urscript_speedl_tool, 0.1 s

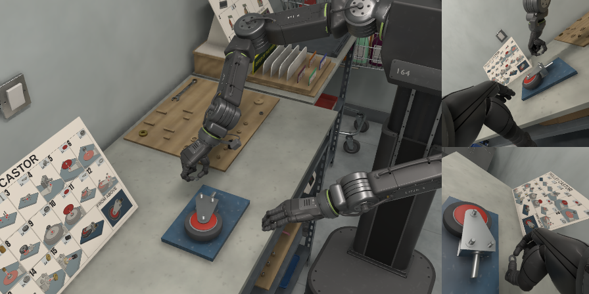R -71 857 972, 0 100 0, -88 0 -48, 4, tips 15 26 91, 16 49 92, 5 37 56, -9 35 49, -18 34 45. L 152 822 761, -29 96 3, 95 29 -11, 81, tips 13 10 103, 18 -89 104, 3 -90 105, -11 -90 102, -24 -88 86. Base. Camera 938, 0 61 79, 100 0 0

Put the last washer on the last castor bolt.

speedl(in_tool([0.100, 0.017, 0.010, 0.02, -0.01, -0.19]), a=5) # right
rq_move(255) # right
set_thumb([0.000, 0.000, 0.000]) # right
set_index([0.000, 0.000, 0.000]) # right
set_middle([0.000, 0.000, 0.000]) # right
set_ring([0.000, 0.000, 0.000]) # right
set_little([0.000, 0.000, 0.000]) # right
speedl(in_tool([0.000, 0.000, 0.000, 0.00, 0.00, 0.00]), a=5) # left
rq_move(0) # left
set_thumb([0.000, 0.000, 0.000]) # left
set_index([0.000, 0.000, 0.000]) # left
set_middle([0.000, 0.000, 0.000]) # left
set_ring([0.000, 0.000, 0.000]) # left
set_little([0.000, 0.000, 0.000]) # left
set_base([0.000, 0.000, 0.00])
